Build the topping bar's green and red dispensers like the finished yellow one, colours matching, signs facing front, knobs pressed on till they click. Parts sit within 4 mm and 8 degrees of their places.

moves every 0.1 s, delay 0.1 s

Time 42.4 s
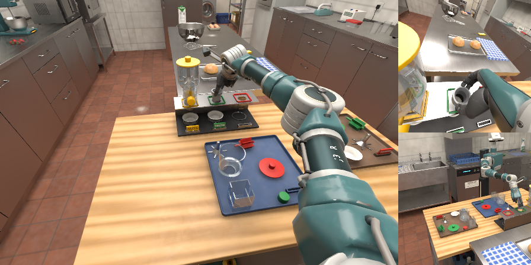C541 R521600437471595510536500593041t515517624i524573625m506573625r490543556l478542551e559557330 E470541

hold
hold
hold
hold
R499498497
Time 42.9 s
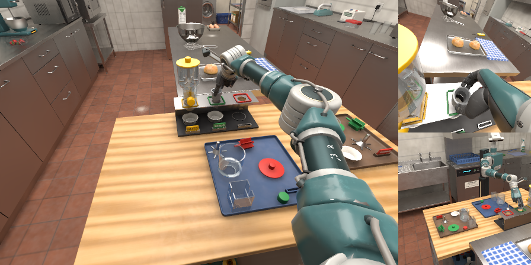C541 R521600437471595511536500593041t515517624i524573625m506573625r490543556l478542551e558556330 E470541

R500498496
Rt504530493m500486496
hold
hold
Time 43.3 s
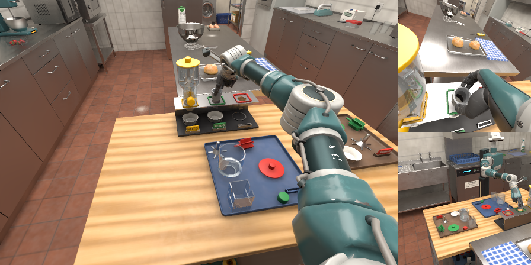C541 R521600437471595511536500593042t516516625i524573625m506572625r490543556l478542551e558556330 E470541

hold
R499500498
R499501498500500499500
R499502497
R499503497500500499500
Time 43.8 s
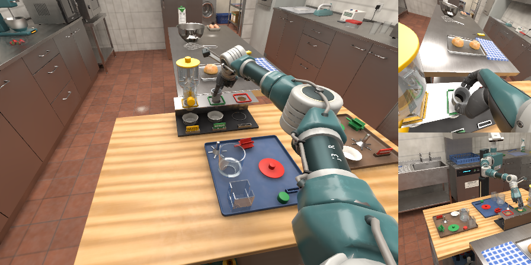C541 R521600437472595511536500593042t516516625i524573625m506572625r490543556l478542551e558556330 E470541

R500504498
R500504499
R500504499
R500504499
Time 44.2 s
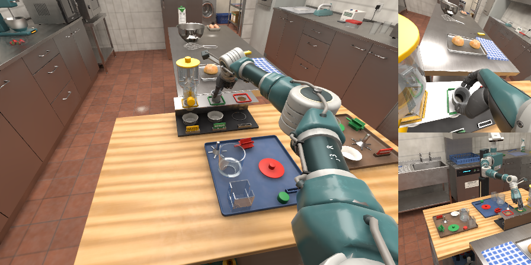C541 R521602437472596511536500593042t516516625i524573625m506572625r490543556l478542551e558557330 E470541

R501504498
R500504498
R500504497
R500504497t502530492
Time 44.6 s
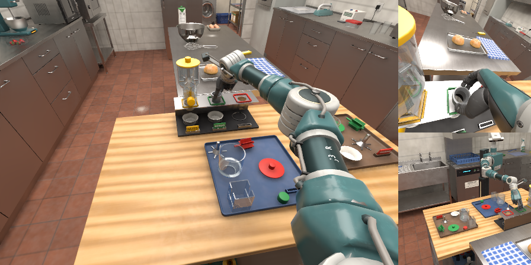C541 R521604437472595511536500593042t516516625i524573625m506572625r490543556l478542551e557558330 E470541

R500504498
R500504498
R499504498
R500504498
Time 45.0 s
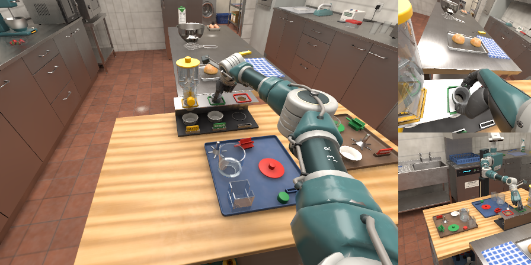C541 R521606437472596511536500593042t516516625i524573625m506572625r490543556l478542551e557559330 E470541

hold
hold
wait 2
R500500497t501524495i499488498m500489497
Rt500509499i500495499m500496499
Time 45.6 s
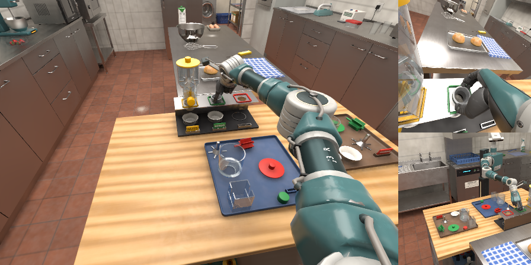C541 R521608437472596511536500593042t516516624i524573625m506572625r490543556l478542551e557559330 E470541

Rt500499500i500501500m500501500
R499499498t500499500
Rt500499500i499502500m500502500
R499497498t500499500i500502500m500502500
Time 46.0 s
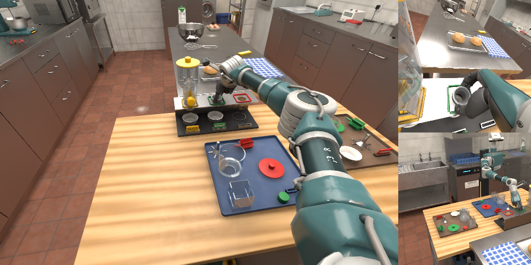C541 R522608437472596511536500593045t516514625i524575625m507574626r490543556l478542551e557559330 E470541

R500490498t500496500i500505500m500506500r500500501l500500501
R500482496t500498500i500504500m500505500r500499504l500499503
R503480484500497501500t500494500i500508500m500509500r500499503
R506483471500494503500t500491500i500512500m500511500r500498506l501498505
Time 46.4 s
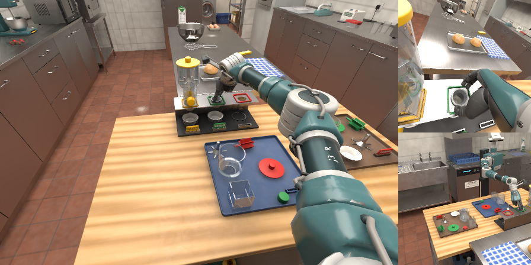C541 R522605437472596511536500593053t516511625i524579625m507579626r490543557l478541552e558558330 E470541

R511487458500492505500t499490500i500511500m500511500l501499504
R512488450500490506500i500507500r500500504l500500503
R512490446500489506500r500500502l500500502
R511491445500489506500i500501500r500500502l500500502
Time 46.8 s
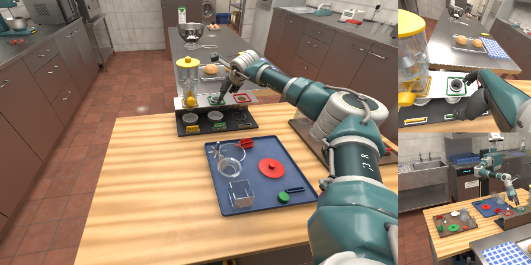C541 R525599422466594508526501597074t515502625i524591625m507591626r490541563l479540557e578557322 E470541

R511492444500490506500l501499502
R512493443500490506500r500500502
R512494443500490506500r500499501
R511495444499490506500
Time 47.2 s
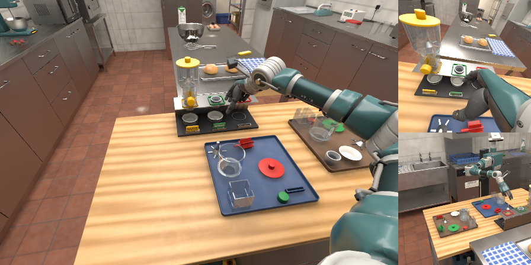C541 R530596400458591504512501599076t515501625i524592625m507592626r490541565l479539559e597557306 E470541

R510497444499491506500e529500456
R509500443500491505500e527501454
R508504443500491505500e524502453
R507506444500492506500e520500452
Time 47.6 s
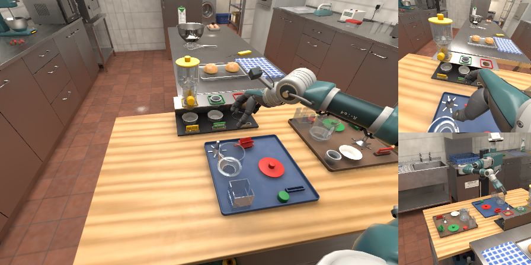C541 R534594377451587499499501600076t515501625i524592625m507592626r490540566l479539560e609555288 E470541

R505509444500492506500e517500452
R503512444500492505500e514501452
R500512444500494504500
R497511445499495503500
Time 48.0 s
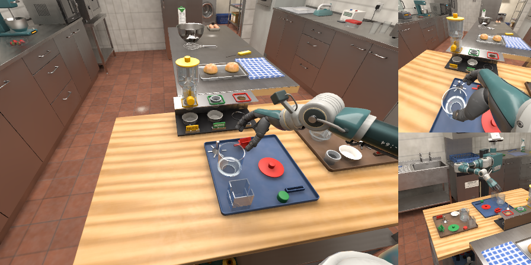C541 R536598354446584494488500599076t515501625i524592625m507592626r490540566l479539560e616556268 E470541

R493511449499497502500
R492513455e502497465
R492519465e500500476
R494523476
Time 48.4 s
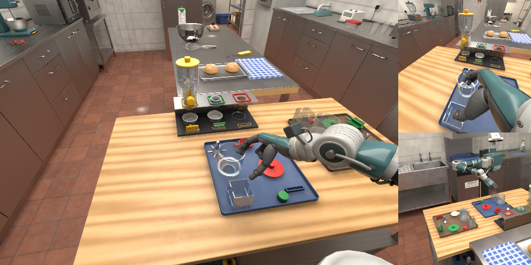C541 R534603333443582491484500599076t515501625i524592625m507592626r490540566l479539560e618555251 E470541

R496525487
R498522494
R498513498
hold
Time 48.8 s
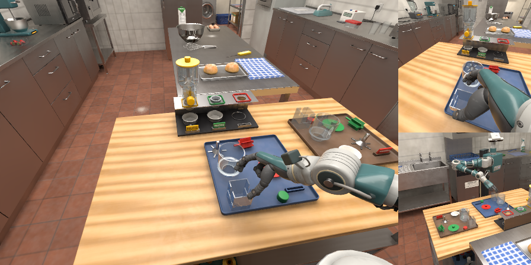C541 R533612327443582491484500599076t515501625i524592625m507592626r490540566l479539560e618554248 E470541

hold
hold
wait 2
R498501501
hold
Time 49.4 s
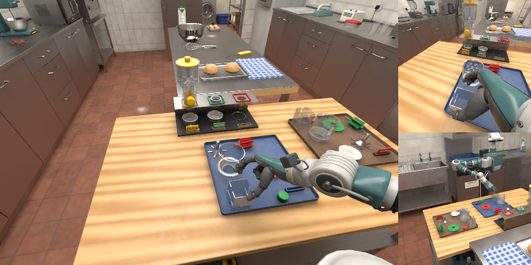C541 R533613327443582491484500599076t515501625i524592625m507592626r490540566l479539560e618554248 E470541

R498501501
hold
hold
R498506500
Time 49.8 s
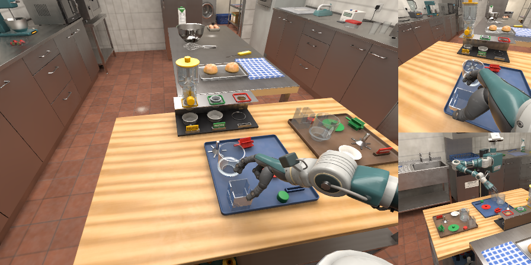C541 R533614327443582490484500599076t515501625i524592625m507592626r490540566l479539560e618554249 E470541

R498512500
R498517499
R499518499
R499516499e500506505
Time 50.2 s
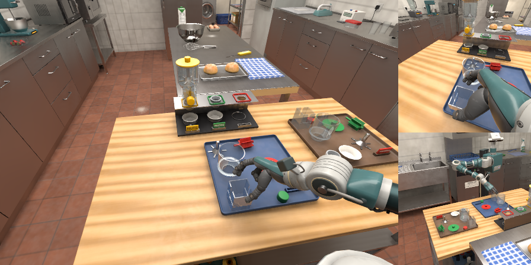C541 R532618327443582490484500599076t515501625i524592625m507592626r490540566l479539560e618555251 E470541

R498512499t500501500i500498500m500498500
R498508500t500503500i500495500m500495500
R499504500t500504500
Ri500495500m500495500
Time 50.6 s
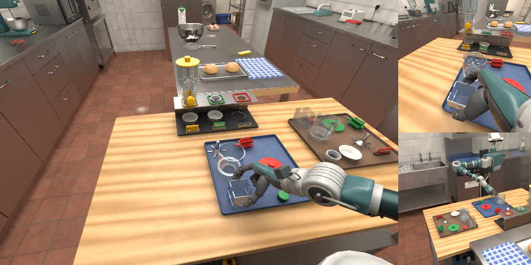C541 R532623327443582491484500599073t515502625i524590625m507590626r490540566l479539560e618557252 E470541

Rt500504500i500495500m500495500
Ri500495500m500495500
Rt500503500i500495500m500495500
Rt500503500i500495500m500494500
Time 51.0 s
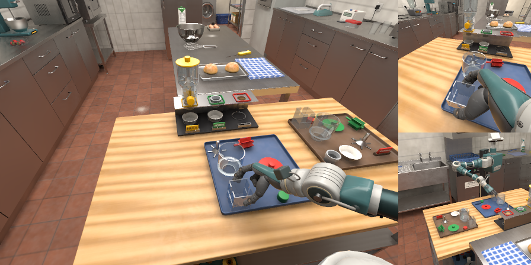C541 R532623327443582491484500599063t515506625i524584625m507584626r490540566l479539560e618557252 E470541

Rt500504500i500495500m500494499
R498501499t500499500i500495500m500499499
Rt500504500i500498500m500497499
Rt501514499i499496499m500494498r500501498l500500498
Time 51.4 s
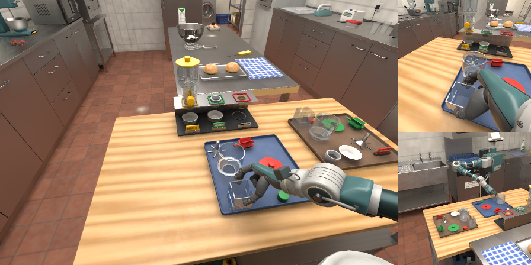C541 R532624327443582491484500599058t515506625i524579626m507579625r490540566l479539560e618557252 E470541

Rt501523498i499492499m499490498r500500497
Rt501523498i499491499m499490498r500500497l501500497
Rt501524497i499488498m499488497r500500497
R499499500r500500497l501501497
R499491500r500500497
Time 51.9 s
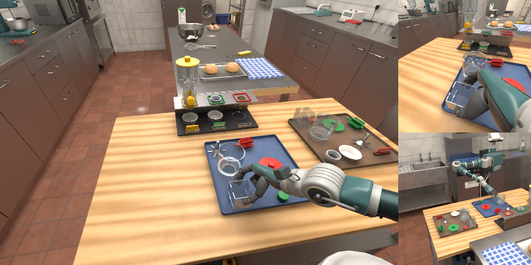C541 R532624327443582491484500599055t515509625i524579625m506579625r490540562l479539557e618557252 E470541

R500482500500501500500i499489499m500488498r500500497l500500498
R506475501499504500500r500501497l500500498
R515471504499507501500e499494478
R526467507498511501500
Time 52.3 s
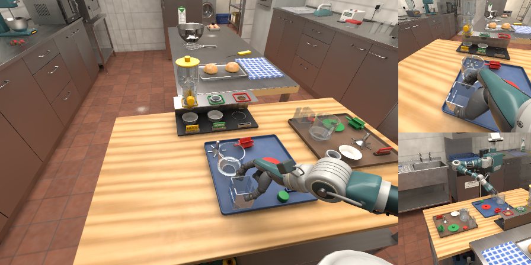C541 R534617327443582491486501599055t515509624i523579625m506579625r490540559l479540554e618554249 E470541

R533465510498514501500t501523497r499501498l500501498
R533464516498515501500
R528465524498515502500
R517468535497516502500r500502499l500501499e502499517
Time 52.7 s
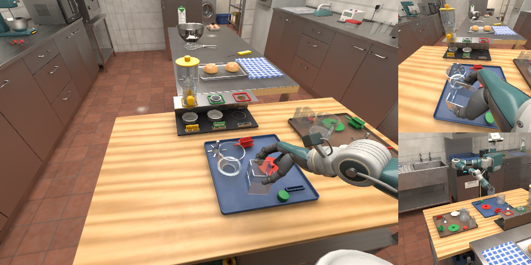C541 R546603332441581500505503600055t515509624i523579625m506578626r490541557l479541552e617551239 E470541

R506472543498516501500e503499534
R495477549499516500500e502500548
R489482550498516500500e499503556
R484484551499517500500
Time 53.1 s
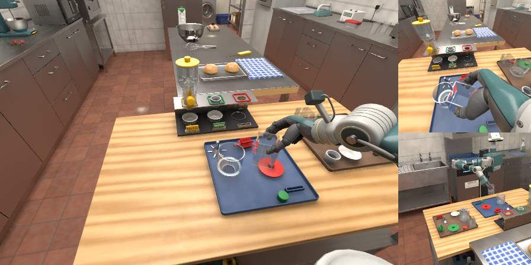C541 R551591349441580511527507596055t515509624i523579625m506578626r490543556l478542551e618551250 E470541

R481485551500517500500
R480488550500518499500
R480489550500518499500
R480490550500518499500
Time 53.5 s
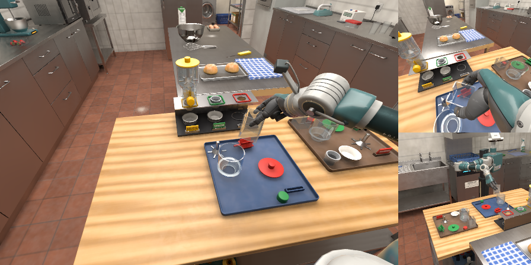C541 R545585371445580524550508586055t515509624i523579625m506579626r490543556l478542551e614553276 E470541

R480491549500518499500
R479492550501518499500
R479493550501518498500
R479493550501518498500
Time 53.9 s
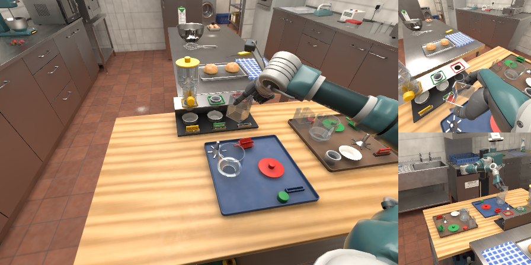C541 R537581392453580537570509571055t515509624i523579625m506579626r490543556l478542551e601556300 E470541

R479493550501519498500e449502548
R479496550501519497500
R480498549502519497500
R481503545502518497500
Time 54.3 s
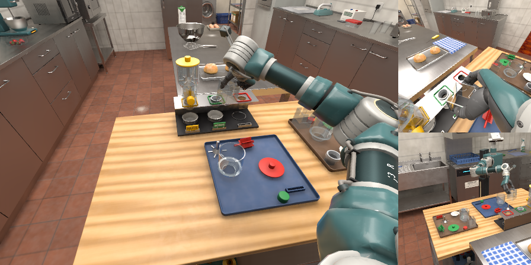C541 R530579414466581548586507550055t515509624i523579626m506579626r490543556l478542551e580557320 E470541

R483507541502517497500
R486513533502515497500
R489518525502512497500
R494520514502510497500
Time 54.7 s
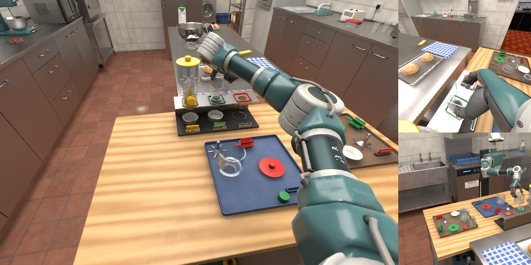C541 R523582432481581555596504528055t515509624i523579626m506579626r490543556l478542551e556557331 E470541

R497519506501508497500
R499512501501505498500
hold
hold
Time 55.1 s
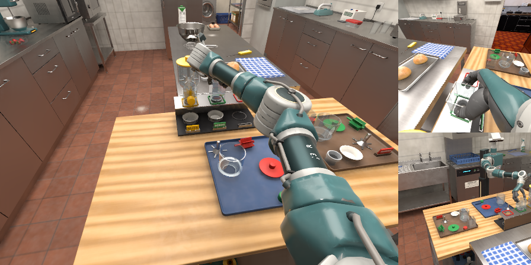C541 R522590437490581558599500516055t515509624i523579626m506579626r490543556l478542551e545559333 E470541

hold
Rt500523497
hold
R500498497
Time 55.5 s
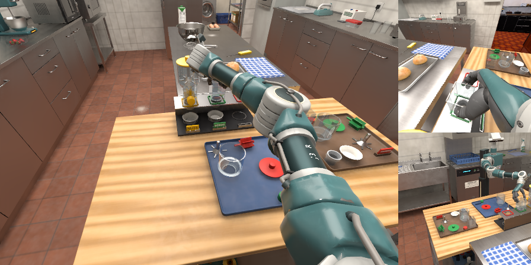C541 R522590437490581558599500516055t514509624i523579626m506579626r490543556l478542551e545559333 E470541

hold
hold
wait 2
R499500498
R499501498
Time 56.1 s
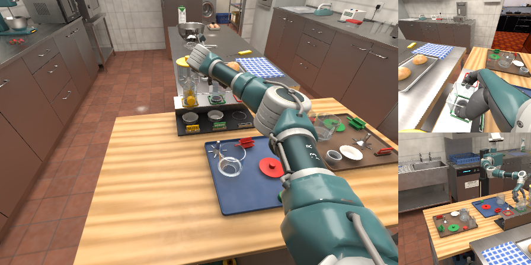C541 R522590436490581558599500516055t514509624i523579626m506579626r490543556l478542551e545559333 E470541

R499502498
R499504497
R500505497
R500505498
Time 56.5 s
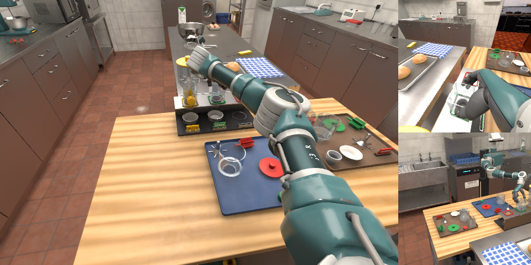C541 R522591436490581558599500516055t514509624i523579626m506579626r490543556l478542551e545559333 E470541

R500504498
R499504498
R500502498
Rt502523497
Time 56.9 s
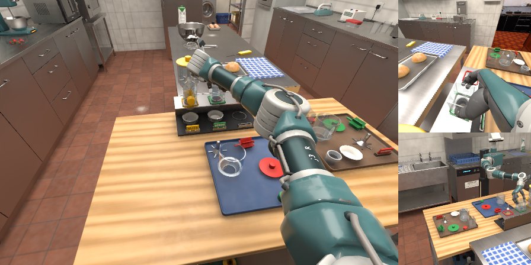C541 R522594436491581558599500516055t514509624i523579626m506579626r490543556l478542551e545560333 E470541

R500499498
hold
Rt502517499i500491499m500491498
R500500498t500506500i500497500m500497500
Rt500499500i500501500m500501500
hold
Rt500499500i500502500m500502500
Rt500498500i500503500m500503500
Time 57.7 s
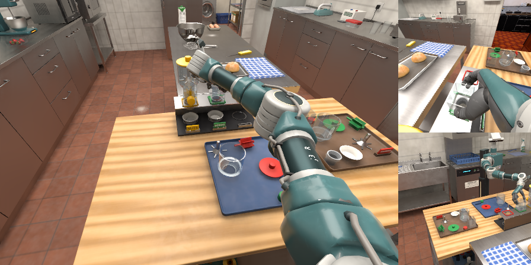C541 R522594436490581558599500516059t514507624i524580626m506580626r490543556l478542551e545561333 E470541

R499498498t500495500i500507500m500507500r500499501l500499501
R500491498t500494500i500509500m500509500r500499502
R500482497t501499500i500504500m500505500r500498506l500499504
R502475492500500500500t501496500i500507500m500507500r500499504
R504476484t501491500i500510500m500510500r500499507l501499506
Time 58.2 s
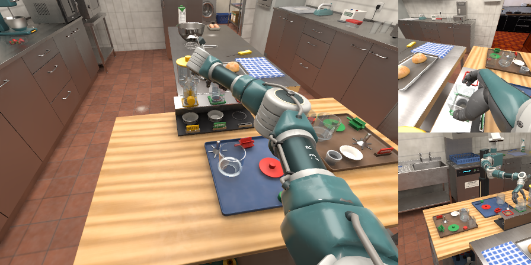C541 R522591436491581558599500516072t514502624i524588626m506589626r490542558l478540552e545559333 E470541

R511486472500496501500i500511500m500511500
R516500462501492502500t500495499m500507499r500499504l501499504
R519514460501490502500
R516521465500489502500
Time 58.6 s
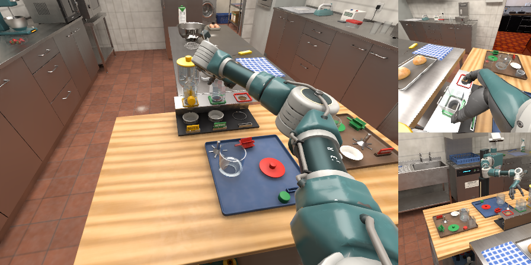C541 R526585426487580558598501521092t515493624i524600626m506599626r490540565l479539558e561558330 E470541

R513524472499489501500
R512523477500490501500
R510518480500492500500t500500501
R508512483499494500500
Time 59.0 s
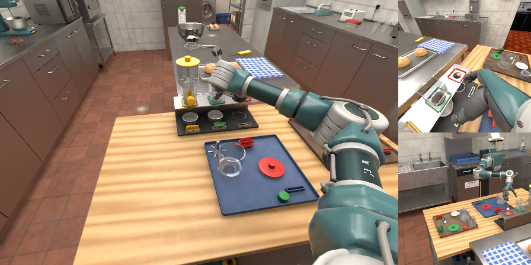C541 R531594415477579556593502536092t515493624i524600626m506600625r490540566l479539559e578562321 E470541

R504506489
hold
hold
hold
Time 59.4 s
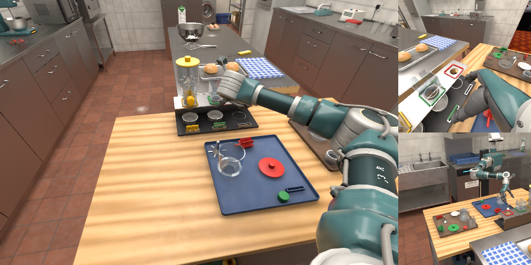C541 R533598410474580554591502541092t515493625i524600626m506600625r490540566l479539559e583562318 E470541

hold
B499497501
B496493502
B493487503
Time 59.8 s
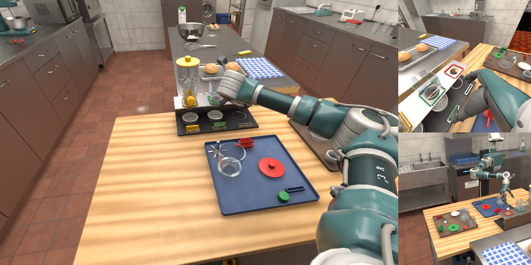C541 R533598410474580554591502541092t515493625i524600626m506600625r490540566l479539559e584562318 E470541

B491481504
B488476505
B486471506
B484467507
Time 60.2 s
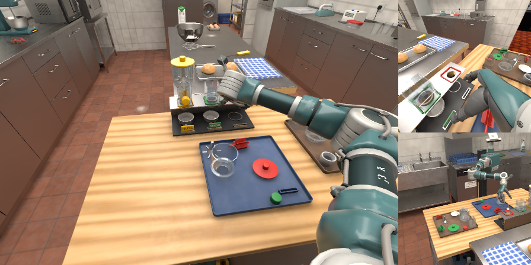C541 R534598410474580554591503540092t515493625i524600626m506600625r490540566l479539559e583562317 E470541

B482463508
B480459509
B479456510
B478453510
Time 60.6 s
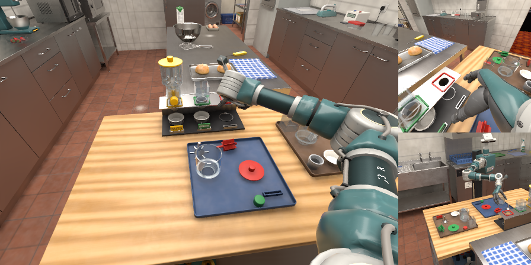C541 R534598410474580554591502540092t515493625i524600626m506600625r490540566l479539559e582562317 E470541

B476451510
B475449511
B475448512
B475447512
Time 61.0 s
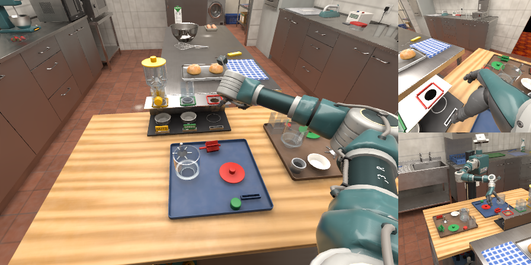C541 R533598410474580554591503541092t515493625i524600626m506600625r490540566l479539559e581562317 E470541

B475448511
B475448511
B475450511
B476451511
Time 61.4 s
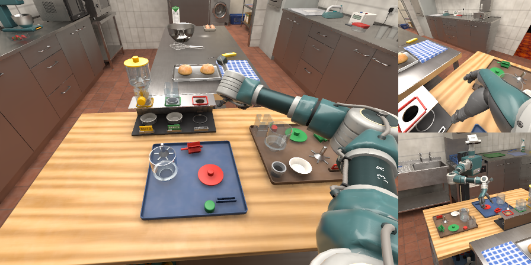C541 R533598410474580554591502541092t515494625i524600626m506600625r490540566l479539559e581562317 E470541

B478454510
B479457509
B481460509
B483464508
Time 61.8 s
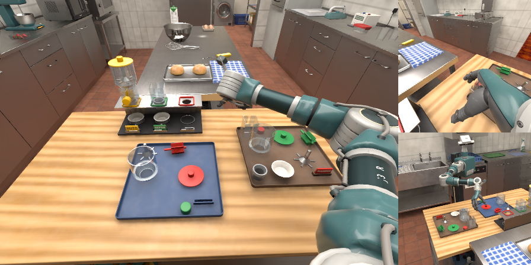C541 R533598410474580554591503541092t515494625i524600626m506600625r490540566l479539559e581562317 E470541

B485468507
B486473506
B489478505
B492483504
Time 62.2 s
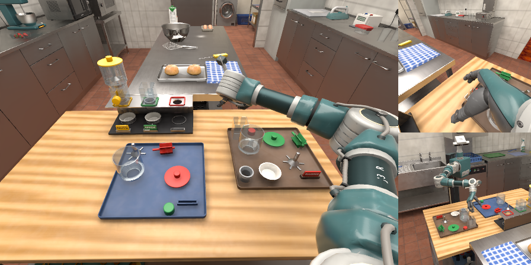C541 R533598410474580554591503541092t515494625i524600626m506600625r490540566l479539559e582562317 E470541

B494488502
B497493502
hold
hold
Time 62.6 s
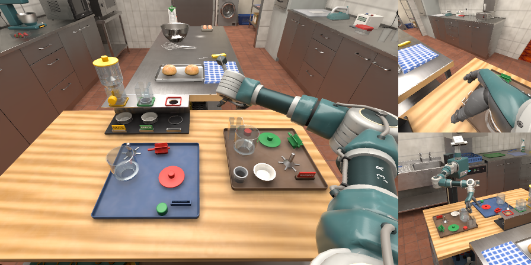C541 R533598410474580554591503541092t515494625i524600626m506600625r490540566l479539559e583562318 E470541

hold
hold
hold
hold
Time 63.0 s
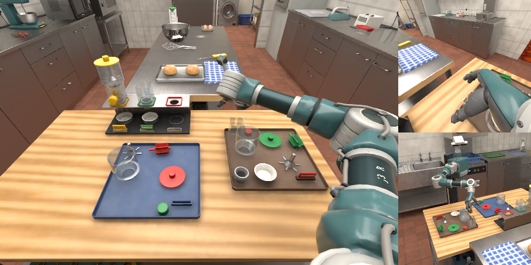C541 R533598410474580554591502541092t515494625i524600626m506600625r490540566l479539559e584562318 E470541

hold
hold
R503501492499497499500
R508503484497495499500
R515504477495492499500
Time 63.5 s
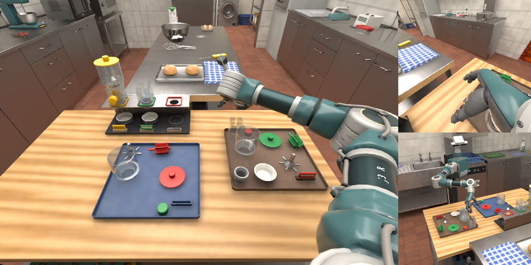C541 R534598409473580553591502542092t515494625i524600626m506600625r490540566l479539559e585562317 E470541

R518504472494490499500
R522506466494488499500
R524507461495486499500
R527506458497485500500
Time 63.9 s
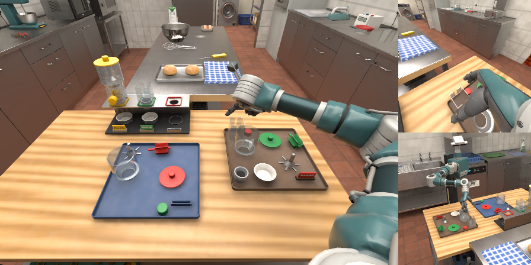C541 R541601398468585543584504553092t515494625i524600626m506600625r490540566l479539559e595560307 E470541

R527506455498485502500
R525506453499486503500
R523508453501486504500e526483442
R519515455504486505500e521484442
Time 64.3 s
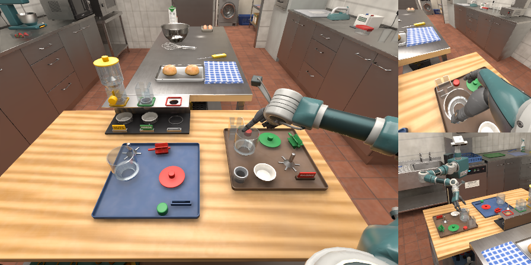C541 R551604380459585533571507570092t515494625i524600626m506600625r490540566l479539559e610553286 E470541

R516521457506487506500e515485446
R511525460506489506500e510491454
R508526465506490507500
R505526471504493505500
